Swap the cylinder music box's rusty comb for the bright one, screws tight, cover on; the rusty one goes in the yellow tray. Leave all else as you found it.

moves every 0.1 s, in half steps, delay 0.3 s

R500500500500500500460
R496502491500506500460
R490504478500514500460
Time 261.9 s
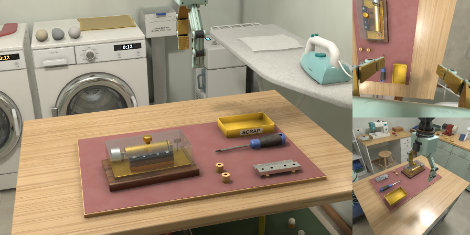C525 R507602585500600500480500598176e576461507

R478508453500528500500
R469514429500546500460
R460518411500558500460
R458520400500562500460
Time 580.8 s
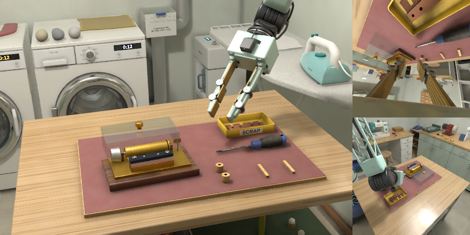C525 R520626550465568436590507458046e590480539

R392470502547456490500
R389470504552458492500
R385468503558458497500
R385474503559460501500
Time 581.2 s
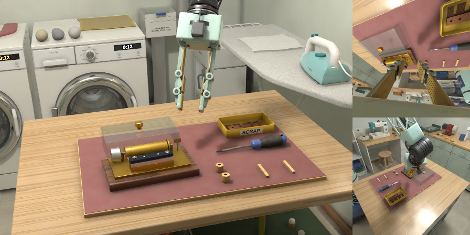C525 R500621551490586449599505489046e569477521

R398484503554466504500
R420506503546474507500
R451536503529484508500
R476554499515492507500
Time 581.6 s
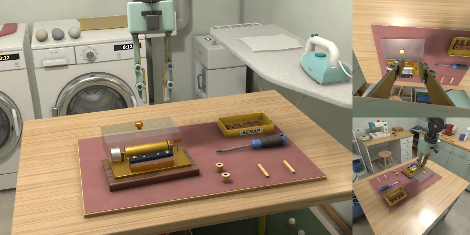C525 R476615552503599485598500520046e554472501

R494554501
R502540498
R506522501502500502500
hold
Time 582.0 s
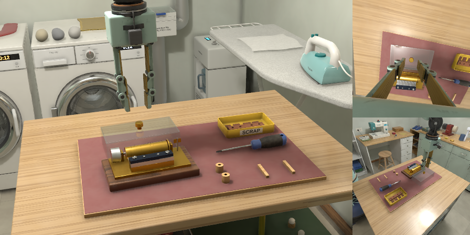C525 R469624552501600499596500528046e549474496

R502502498
hold
hold
hold
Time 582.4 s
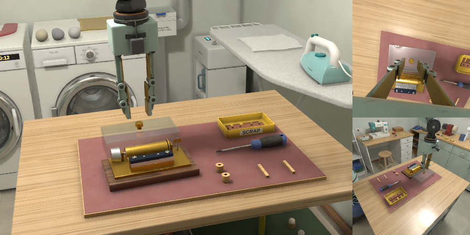C525 R469626552500600500596500529046e549474496

R500510500
R500520498
R500530498500502500500
R500532498
R500530500
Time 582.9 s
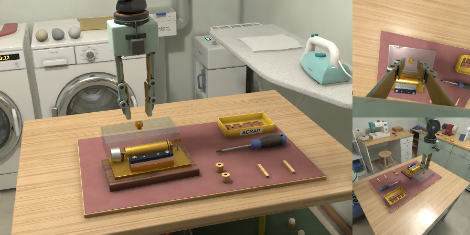C525 R469627552500600500596500529046e548475497

R500524500
R502514500
hold
hold
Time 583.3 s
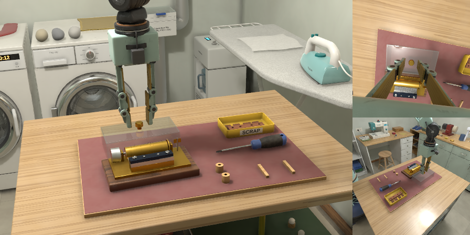C525 R469634552500600500596500528046e546478498

R500498500500500500463
hold
hold
hold
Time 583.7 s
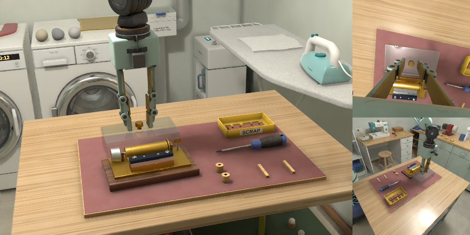C525 R469635552500600500596500528046e546478498

hold
hold
hold
hold
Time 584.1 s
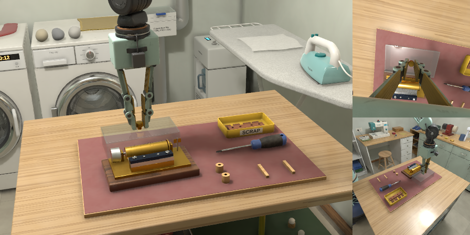C525 R469635552500600500596500528021e546478498

R500486500
R500466500
R500434498
R501414492
R508412467
R514428437
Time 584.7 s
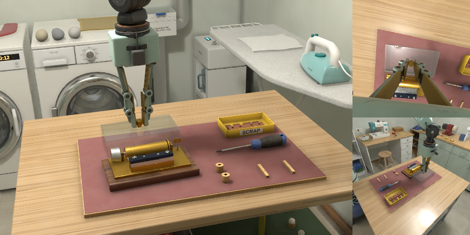C525 R470630552500600500596500528021e548474496

R521460410
R526486395498498498500
R526500393
R522502404
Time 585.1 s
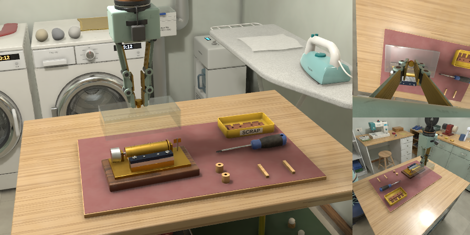C525 R471614543499600501596501528021e555462486

R516510436
R508516469
R504514491
R500506498
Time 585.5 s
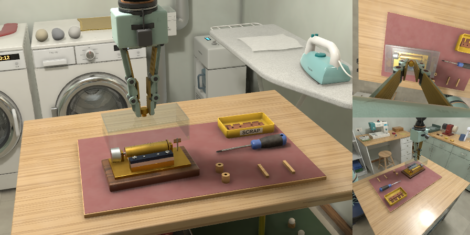C525 R477613521499600502596500528021e558455475

hold
hold
hold
R500502498
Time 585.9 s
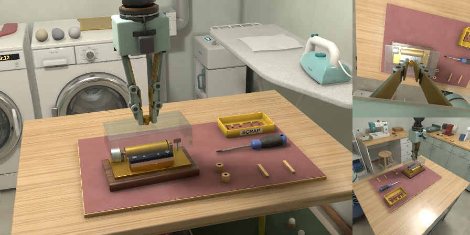C525 R477616519500600500596500528021e557456476

R500508498502502500500
R500514498
R500518498500500500500
R500524500
R500532502
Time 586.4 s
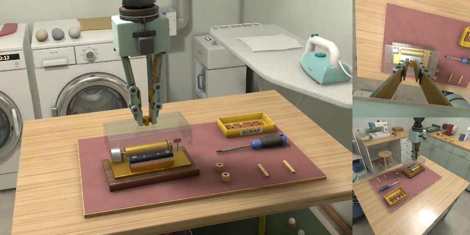C525 R477617519500600500596500527021e556457475

R500534502
R500530500
R500520500
R500516498
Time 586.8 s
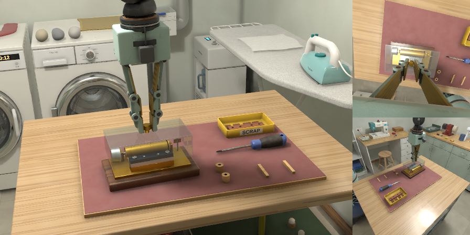C525 R477623519500600500596500528021e553460477

R500512498
R500510500
R500506500
R500502500
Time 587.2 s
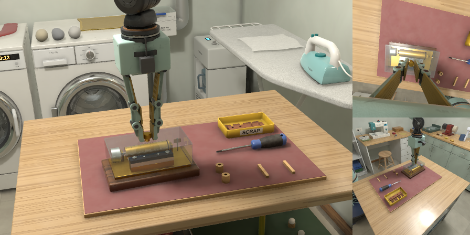C525 R477628519500600500596500528021e552462478

hold
hold
R500500500500500500525
hold
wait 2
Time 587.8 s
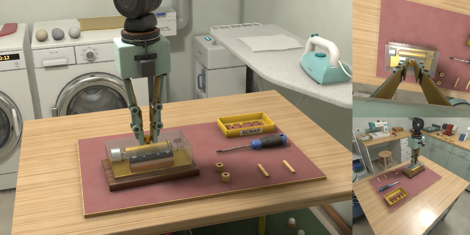C525 R477629519500600500596500528021e551462478

hold
hold
R500494500
R500480500
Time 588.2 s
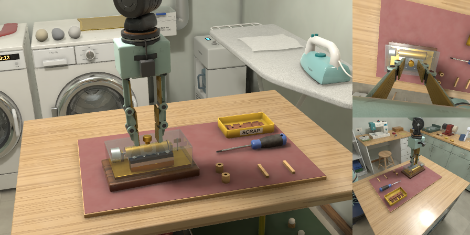C525 R477629519500600500596500528046e551462478

R502456500
R502432498
R511416494500500500534
R527412487
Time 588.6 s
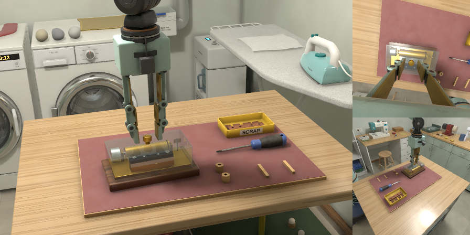C525 R477625519500600500596500528046e553460477

R543416479
R554424473
R548440474
R536460482
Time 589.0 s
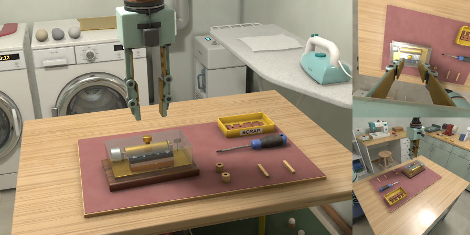C525 R483607516499600501596501528066e565449471

R518480491
R507494495
hold
R500500500
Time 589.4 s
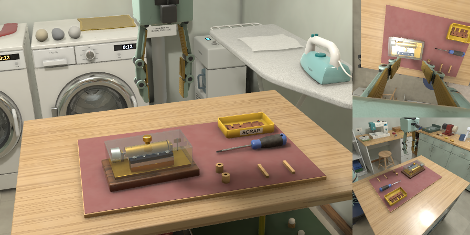C525 R490597512499600501596501528080e575442466

hold
hold
hold
hold
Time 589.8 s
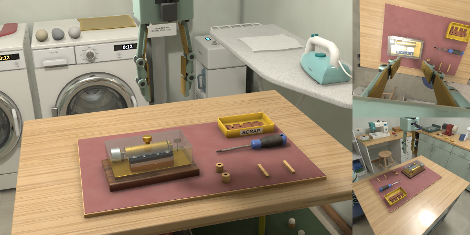C525 R491597512500600500596500528080e574442466

hold
hold
hold
hold
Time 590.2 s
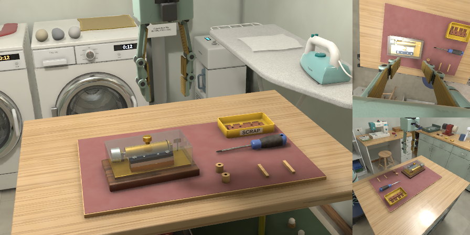C525 R491597512500600500596500528080e574442466

hold
hold
hold
